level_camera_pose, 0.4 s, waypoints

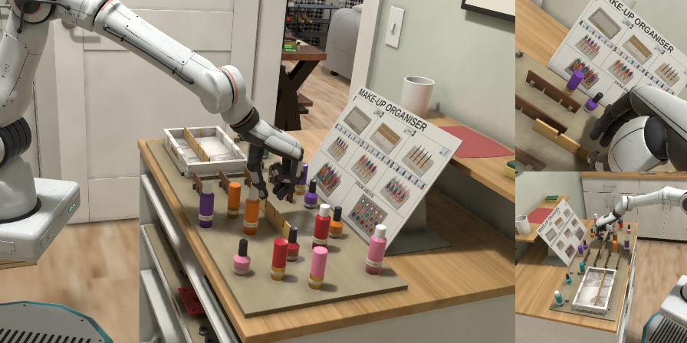R 81 581 1222, 4 100 3, 93 -4 36, 16, tips 21 48 177, 34 85 178, 9 85 178, -14 57 94, -30 56 85. Camera 668, 3 40 92, 100 -8 0
R520645556504600503593496536016t500500500i500500500m500500500r500500500l500500500

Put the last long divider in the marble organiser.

R520648556504600502593495535016
